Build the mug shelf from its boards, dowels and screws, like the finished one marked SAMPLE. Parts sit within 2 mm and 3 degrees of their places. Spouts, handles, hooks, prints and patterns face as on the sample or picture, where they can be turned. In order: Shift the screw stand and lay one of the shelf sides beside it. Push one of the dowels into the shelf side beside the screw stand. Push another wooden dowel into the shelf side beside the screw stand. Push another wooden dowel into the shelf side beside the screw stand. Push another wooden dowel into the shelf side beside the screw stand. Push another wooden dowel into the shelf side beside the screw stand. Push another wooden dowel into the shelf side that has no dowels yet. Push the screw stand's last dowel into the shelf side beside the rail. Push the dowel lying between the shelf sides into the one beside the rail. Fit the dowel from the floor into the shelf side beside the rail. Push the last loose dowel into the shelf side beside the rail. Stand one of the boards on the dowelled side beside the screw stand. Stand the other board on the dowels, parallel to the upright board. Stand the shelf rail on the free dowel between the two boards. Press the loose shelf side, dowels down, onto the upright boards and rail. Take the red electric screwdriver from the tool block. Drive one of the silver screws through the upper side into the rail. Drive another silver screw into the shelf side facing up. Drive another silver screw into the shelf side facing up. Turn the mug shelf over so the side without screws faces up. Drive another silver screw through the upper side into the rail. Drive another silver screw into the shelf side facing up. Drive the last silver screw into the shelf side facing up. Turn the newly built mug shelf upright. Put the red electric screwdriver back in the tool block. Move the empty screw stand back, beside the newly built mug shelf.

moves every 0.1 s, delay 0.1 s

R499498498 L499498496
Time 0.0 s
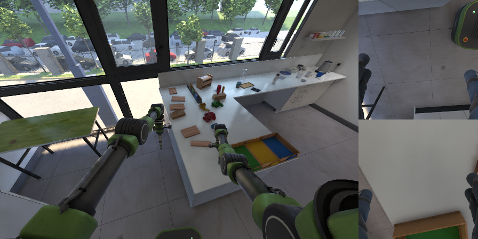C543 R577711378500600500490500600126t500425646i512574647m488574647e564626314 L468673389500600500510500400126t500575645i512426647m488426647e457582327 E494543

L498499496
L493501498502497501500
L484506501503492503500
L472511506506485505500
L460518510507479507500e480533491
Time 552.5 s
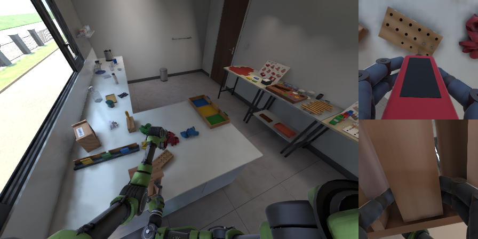C543 R457695318450497586421461452053t500463644i512532646m488535647e547655249 L473689386500600499535501594035t500527644i512474646m488476646e454642284 E494543

R551509524485500532500
R550516524485500531500
R549523523484499530500
R547530521484499530500t500540485i500470491m500467490
R544536518484499530500
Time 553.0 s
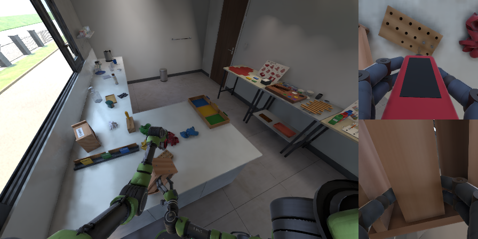C543 R477698329452492587448422464053t500465644i512535647m488538647e566654244 L473689386500600499535501594035t500527644i512474646m488476646e453642285 E494543

R539541516485499529500
R534544513485499528500
R527542509487499524500
R519537505489499520500
R513530503491499516500
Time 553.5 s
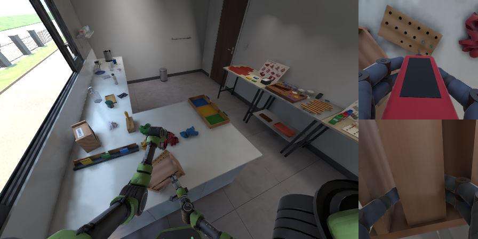C543 R493713336456491589485403482053t500469643i512539647m488540647e569653235 L473689386500600499535501594035t500527644i512474646m488476646e452642284 E494543

R509523505493499513500
R507520504495499510500
R506517503496499508500
R503512502
hold
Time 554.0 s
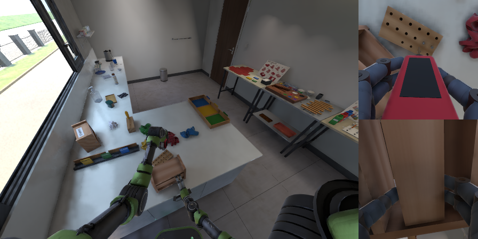C543 R499723338457491590504400492053t500469643i512538647m488539647e565654235 L473689386500600499535501594035t500527644i512474646m488476646e453642284 E494543

hold
R497499499
R497499499502500498500
hold
hold
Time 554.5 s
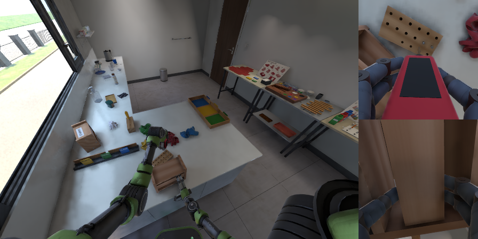C543 R499724338457491590506400493053t500469643i512538647m488539647e565654236 L473689386500600499535501594035t500527644i512474646m488476646e453642284 E494543

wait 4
L498499498
hold
hold
R501498500499500497500t500518495i500481496m500482497
R503497500497500497500t500501500i500499500m500499500
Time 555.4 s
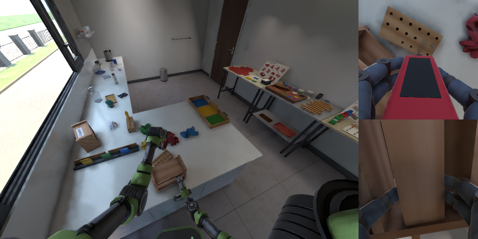C543 R499724338458491590506400493053t500469643i512538647m488539647e564654236 L473689386500600499535501594035t500527644i512474646m488476646e453642284 E494543

Rt500499500i500501500m500501500
R501498500498500498500t500498500i500503500m500503500 Lm500530487
R496499496t500499500i500504500m500504500
R489499491t500499500
R477499483499500499500i500501500m500501500
